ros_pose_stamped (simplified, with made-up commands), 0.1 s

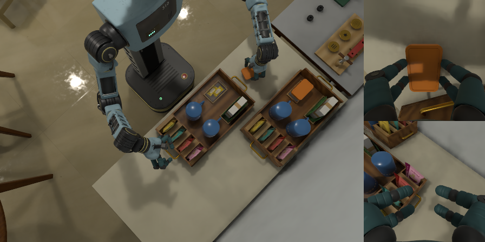R 518 -331 1003, 63 32 -71, 60 -78 19, 33, tips 19 -25 110, 19 24 109, -19 24 109, -19 -24 109. L 499 247 823, 0 0 -100, 93 -38 0, 57, tips 19 36 131, 19 -37 131, -19 -37 131, -19 36 131. Base. Camera 569 -303 2021, -11 10 -99, 70 71 -1
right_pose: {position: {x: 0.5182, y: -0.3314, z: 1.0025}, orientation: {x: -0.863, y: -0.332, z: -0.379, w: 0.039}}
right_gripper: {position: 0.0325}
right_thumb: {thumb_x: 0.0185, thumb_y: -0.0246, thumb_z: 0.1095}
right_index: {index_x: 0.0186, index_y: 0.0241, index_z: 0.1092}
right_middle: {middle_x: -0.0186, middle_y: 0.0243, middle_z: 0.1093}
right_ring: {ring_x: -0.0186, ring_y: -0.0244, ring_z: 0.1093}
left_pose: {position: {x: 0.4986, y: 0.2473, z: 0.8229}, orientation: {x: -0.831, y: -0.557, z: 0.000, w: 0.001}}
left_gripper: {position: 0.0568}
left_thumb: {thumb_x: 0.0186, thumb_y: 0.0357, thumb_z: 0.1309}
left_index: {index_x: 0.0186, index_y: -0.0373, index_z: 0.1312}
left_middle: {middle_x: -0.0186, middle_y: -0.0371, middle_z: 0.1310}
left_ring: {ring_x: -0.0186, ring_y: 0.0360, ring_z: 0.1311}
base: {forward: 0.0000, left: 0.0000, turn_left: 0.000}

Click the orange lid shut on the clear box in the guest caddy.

right_pose: {position: {x: 0.5181, y: -0.3312, z: 1.0027}, orientation: {x: -0.863, y: -0.332, z: -0.379, w: 0.038}}
right_thumb: {thumb_x: 0.0185, thumb_y: -0.0239, thumb_z: 0.1096}
right_index: {index_x: 0.0186, index_y: 0.0238, index_z: 0.1092}
right_middle: {middle_x: -0.0186, middle_y: 0.0246, middle_z: 0.1094}
right_ring: {ring_x: -0.0186, ring_y: -0.0246, ring_z: 0.1094}
left_pose: {position: {x: 0.4846, y: 0.2675, z: 0.8654}, orientation: {x: -0.803, y: -0.596, z: 0.001, w: 0.001}}
left_gripper: {position: 0.0418}
left_thumb: {thumb_x: 0.0186, thumb_y: 0.0277, thumb_z: 0.1299}
left_index: {index_x: 0.0186, index_y: -0.0231, index_z: 0.1294}
left_middle: {middle_x: -0.0186, middle_y: -0.0238, middle_z: 0.1291}
left_ring: {ring_x: -0.0186, ring_y: 0.0232, ring_z: 0.1293}
